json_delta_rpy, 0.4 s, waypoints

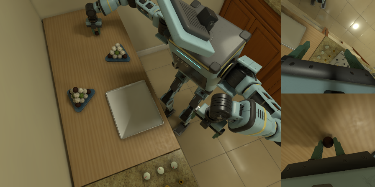R 255 -763 32, -1 0 -100, -72 70 0, 33. L 380 293 325, 0 0 -100, 0 100 0, 110. Base. Camera 772 315 1151, -32 -35 -88, -74 68 -1

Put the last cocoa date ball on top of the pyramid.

{"right": {"position": {"x": 2.9, "y": 119.3, "z": 83.7}, "grip": 0.28}, "left": {"position": {"x": -0.2, "y": 0.3, "z": 0.1}}}
